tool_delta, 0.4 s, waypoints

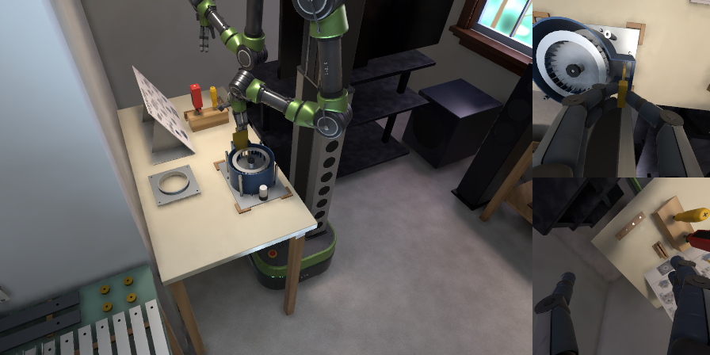R -273 745 1658, 0 100 -1, -19 -1 -98, 126, tips 0 -75 145, 12 74 146, -12 75 146. L -102 868 1151, 4 100 -4, -42 5 91, 7, tips 0 13 145, 12 -11 146, -12 -11 147. Base. Camera 1867, 0 71 70, 100 -1 0

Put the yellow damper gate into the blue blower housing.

Rt500499500i500500500m500500500 L501502543500500500493t500486494i500514494m500514494 B500500500
